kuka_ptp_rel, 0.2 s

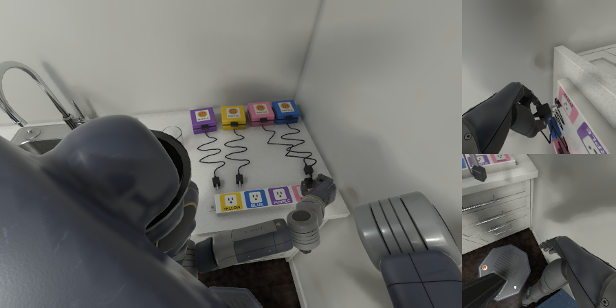R joints -36 78 139 130 138 84 73, 213 -196 59, -45 29 -84, 89 10 -44, 96, tips 15 -12 123, 21 106 124, 4 106 125, -13 107 122, -28 104 102. L joints 14 -1 -45 100 -54 -54 -11, 506 146 96, 50 71 -49, -82 57 -2, 11, tips 15 -29 124, 16 -64 125, 6 -45 63, -10 -43 56, -22 -42 51. Torso joints 732. Base. Head 48 51. Camera 84 57 677, 42 47 -78, 74 -67 0

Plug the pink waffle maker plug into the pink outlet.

L: PTP_REL {A1 -0.26, A2 -0.69, A3 -0.17, A4 -1.94, A5 -3.71, A6 1.36, A7 2.75}
L: GRIP(0.0)
